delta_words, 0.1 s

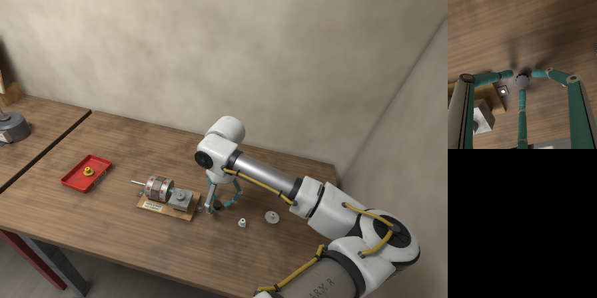R 40 678 459, 0 100 0, 50 0 -87, 42, tips 0 -27 199, 24 14 199, -24 14 199. Base. Camera 703, 6 68 73, 100 -9 0

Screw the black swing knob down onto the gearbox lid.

R down 2 tipaway 0 close 1t500500500i500500500m500500500 B500500500
